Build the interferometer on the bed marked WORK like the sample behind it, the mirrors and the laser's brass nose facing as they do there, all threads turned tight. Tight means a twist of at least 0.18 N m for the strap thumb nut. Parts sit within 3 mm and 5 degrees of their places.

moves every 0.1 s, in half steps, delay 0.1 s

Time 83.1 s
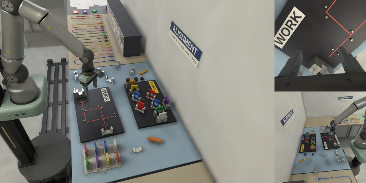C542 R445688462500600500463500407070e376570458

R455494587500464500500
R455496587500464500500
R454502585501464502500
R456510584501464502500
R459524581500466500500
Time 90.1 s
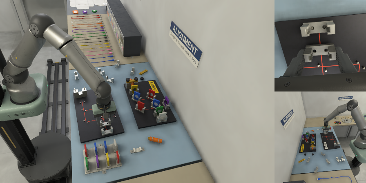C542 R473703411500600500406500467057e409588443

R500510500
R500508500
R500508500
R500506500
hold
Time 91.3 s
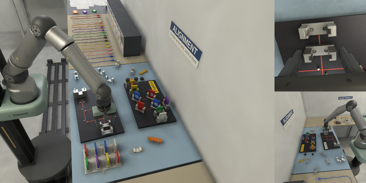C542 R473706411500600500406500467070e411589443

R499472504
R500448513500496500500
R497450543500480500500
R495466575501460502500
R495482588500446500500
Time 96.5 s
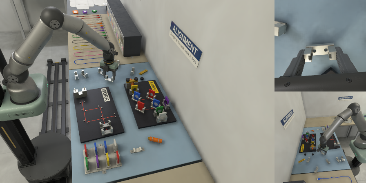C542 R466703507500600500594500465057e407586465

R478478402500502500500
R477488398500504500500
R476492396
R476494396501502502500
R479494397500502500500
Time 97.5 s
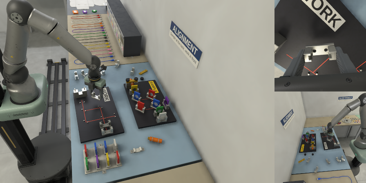C542 R453697450500600500591500460057e387575444

R477496398500502500500
R477498398500504500500
R480508408
R483518422498502501500
R489524447
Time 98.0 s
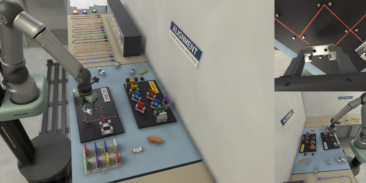C542 R446698421500600500590500457057e384575436

R493526473
R499518490
R499506498
hold
hold
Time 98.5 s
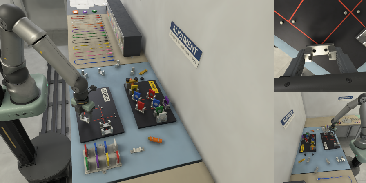C542 R446702417500600500590500457057e386577434

hold
R500504500
R500508500
R500508500
R500508500
R500508500
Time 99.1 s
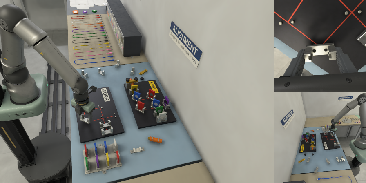C542 R446704417500600500590500457057e387577433

R500508500
R501510502
R500508500
R500504500
hold
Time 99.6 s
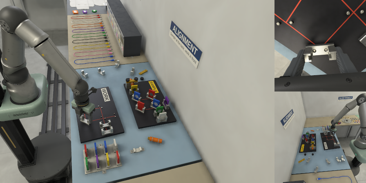C542 R445706417500600500590500457057e389578432

hold
R501502502500500500513
hold
hold
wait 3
R500472500
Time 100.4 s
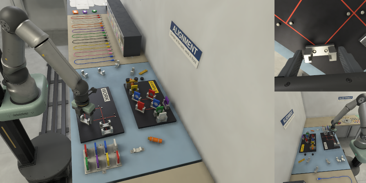C542 R445705417500600500590500457070e389578432

R497444505500502500500
R487434532500506500500
R478438560500512500500
R468454582500518500500
R464474594500522500500
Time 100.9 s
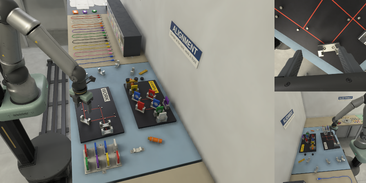C542 R440690432501600499585499447070e375571444

R463488599503522501500
R463494599503522501500
R463498599500524500500
R462500601500524500500
R461500599501524502500
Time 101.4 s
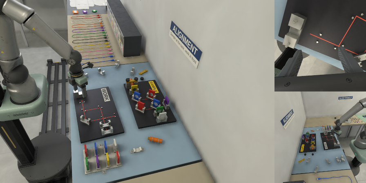C542 R430689460500600499571499429070e365568455

R465500598503524501500
R464500600502524499500
R463498599500524500500
R463500599501522502500
R464502600503522501500
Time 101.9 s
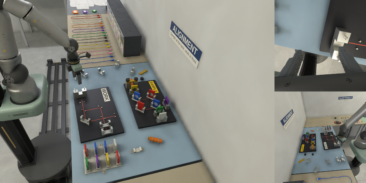C542 R420689485500600499555499417070e360567460

R464504600502524499500
R463510599502524499500
R466522595502522499500
R469534586501520502500e568512515
R478542560501512502500e571516517
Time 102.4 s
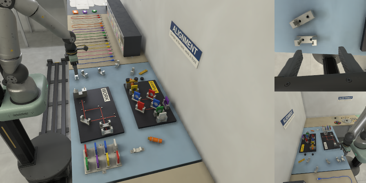C542 R410695513500600499535500406070e370569464

R489540531e554514516
R496524512502502499500e528508510
hold
hold
hold
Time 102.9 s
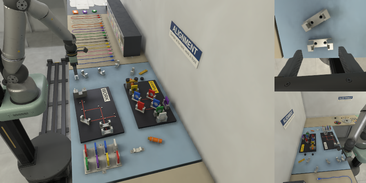C542 R409699516500600500534500406070e378571466

hold
hold
hold
R501500497
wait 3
R500516500
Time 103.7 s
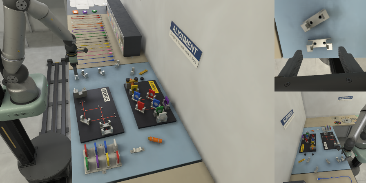C542 R409699515500600500534500406070e378571466

R500534500
R501540502
R498536501
R500528500
R500518500
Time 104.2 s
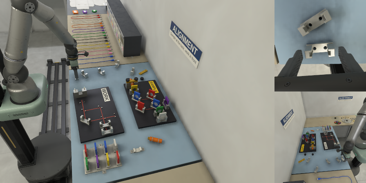C542 R409708515500600500534500406070e386575470

R500508500
hold
hold
R500500500500500500460
R500500500500500500460
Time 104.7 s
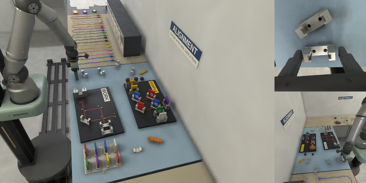C542 R409709515500600500534500406069e387575470

R500500500500500500460
R500500500500500500490
R500500500500500500490
R500500500500500500490
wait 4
R501472497
R506444492500498500500
R517426473500490500500
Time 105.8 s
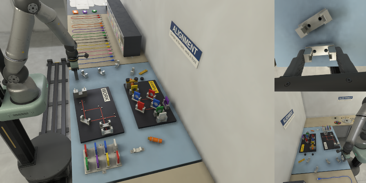C542 R410703514500600500535500406057e382573467

R530422456500484500500
R541430438500482500500
R549446425500480500500
R555462417498478501500
R556472414498478501500
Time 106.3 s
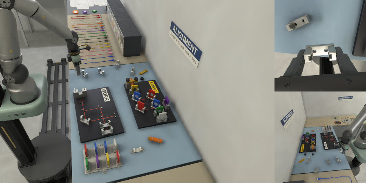C542 R421686497500600501551500414057e364568460

R559482411500478500500
R559488411500478500500
R558492409497478499500
R559496411497478499500
R559500411500480500500
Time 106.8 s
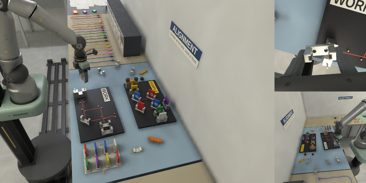C542 R438683472500600500568500426057e368568455

R561502410500480500500
R558502409499478498500
R559506411499478498500e544516454
R559512411498480501500
R559518411500480500500
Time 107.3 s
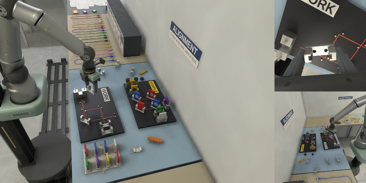C542 R453684449500600501580501440057e381573443

R556526414499478498500
R553538419499480498500
R544552437499484498500
R531560452499490498500
R517552473500494500500
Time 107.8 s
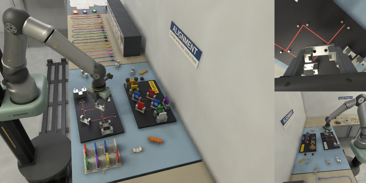C542 R466695427500600501589500455057e395582430

R508540491
R502522499
hold
hold
hold
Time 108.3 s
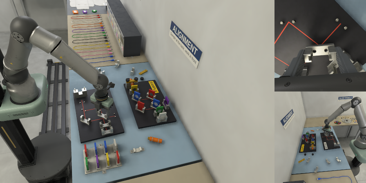C542 R468702425500600501590501457057e399585428

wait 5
R498502501
R500506500497500499500
R500508500
R500508500
R500508500
R500510500
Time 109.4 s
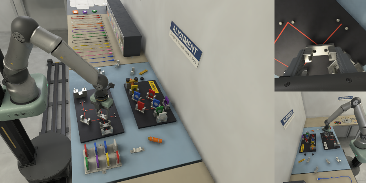C542 R468704425500600500590500457057e400585428

R500510500
R500510500
R500506500
hold
hold
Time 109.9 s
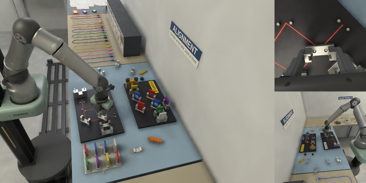C542 R468706425500600500590500457057e401586428

R500502500500500500513
hold
R500500500
hold
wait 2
R501474502
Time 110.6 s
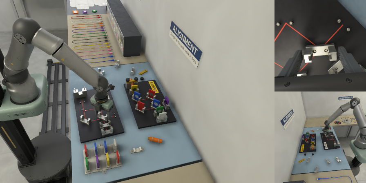C542 R468705425500600500590500457070e401586428

R499450509
R492450540500502500500
R487464576500504500500
R483480596500506500500
R483494601500508500500
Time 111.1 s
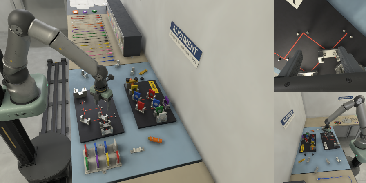C542 R465695442501600500588499453070e395580436

R483500602501508502500e499492534
R481500603501506502500
R481500601500506500500
R481500603502508499500
R483500602502508499500
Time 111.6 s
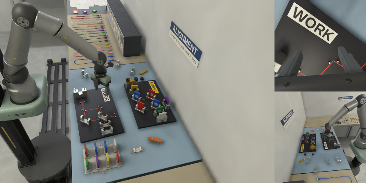C542 R460695471500600500585500447070e395578447

R485498602500508500500
R483498602500508500500
R483500601500508500500
R483500601501506502500
R481500603503506501500
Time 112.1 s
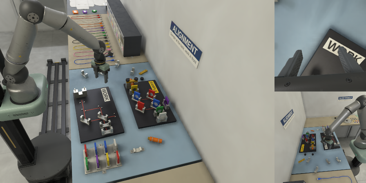C542 R456695497500600499581500442070e397579459

R481500603502508499500
R483500601500508500500
R484504600500506500500
R483508594500506500500
R488516571
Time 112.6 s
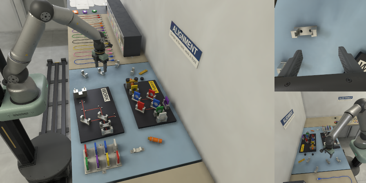C542 R451696525500600499577500436070e401583472

R494522544
R498516520
hold
R500500500
hold
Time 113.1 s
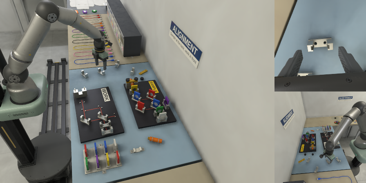C542 R450699531500600500577500436070e404586476

R500502500
R500516500e511508496
R500532500
R501538497
R500536500
R500528500
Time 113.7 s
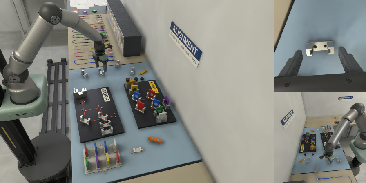C542 R450707531500600500577500436070e408589478

R500518500
hold
R500502500
hold
hold
R500500500500500500460
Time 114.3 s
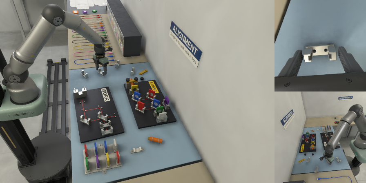C542 R451709531500600500577500436070e409590478

R500500500500500500460
R500500500500500500460
R500500500500500500490
R500500500500500500490
R500500500500500500490
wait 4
R503478491
R507458477500502500500
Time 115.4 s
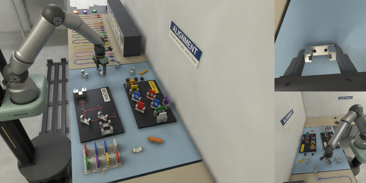C542 R451706530500600500577500436057e408589477

R516458446502508499500
R528470419500512500500
R534482405500514500500
R533490403500516500500
R533494403500516500500
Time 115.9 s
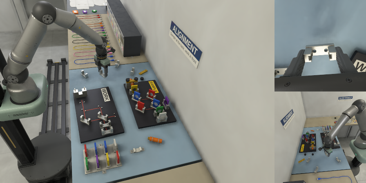C542 R458700509500600500569500427057e403583465

R533498403498516501500
R533498403498516501500
R534496405500516500500
R533496403500516500500
R533498403500516500500
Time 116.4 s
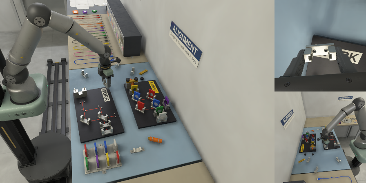C542 R467699481500600500557500418057e403582455

R533498403500516500500
R531498403500516500500
R531498403498516501500e510510459
R533498403498516501500
R535496402500516500500
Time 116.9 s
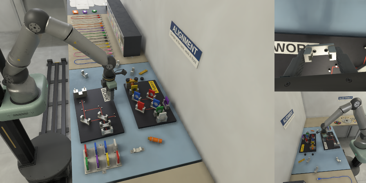C542 R476698454499600500543500410057e405585444

R532498405499516498500
R529502415499514498500
R526508426500508500500
R519516448500504500500
R511520469
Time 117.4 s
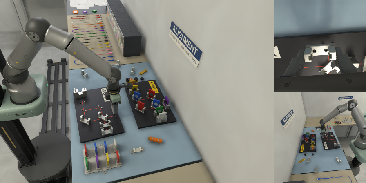C542 R483701431500600500533500406057e409590435

R504512486
hold
hold
hold
R501500502
R501504502
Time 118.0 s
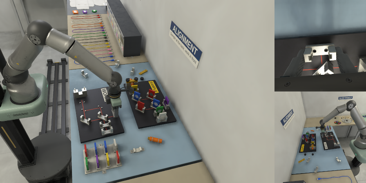C542 R484702431500600500534500406057e410591434

R500508500
R500508500
R500508500
R500508500
R500510500
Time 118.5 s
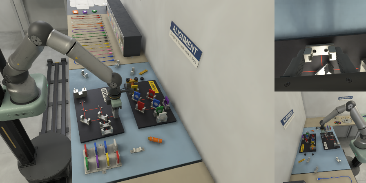C542 R484704430500600500534500406057e411592434

R500510500
R500508500
hold
hold
R501500502500500500513
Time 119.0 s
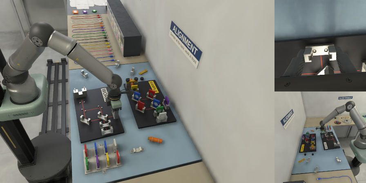C542 R484706430500600500534500406059e412592434

hold
R500500500
hold
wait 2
R499474503
R494450508
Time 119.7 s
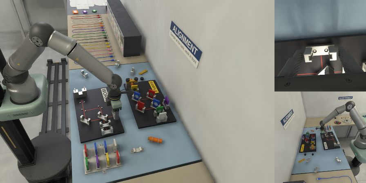C542 R484703431500600500534500406070e411591434

R474452536500496500500
R454466566500492500500
R443480582500490500500
R440494585500488500500
R440500587500486500500
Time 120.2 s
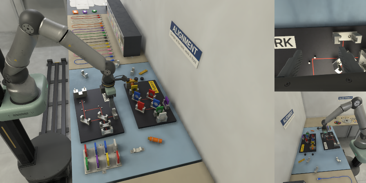C542 R470695451500600500542500409070e400582443

R440500587501486502500
R440500587501486502500
R440500587500486500500
R440498587500486500500
R440498587501486502500
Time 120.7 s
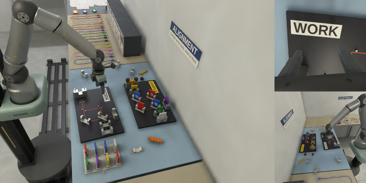C542 R453695475500600500554500416070e391576453

R442500586501488502500e478490522
R440500587500488500500e480490521
R440500585500486500500
R440500587500486500500
R442500586503486501500
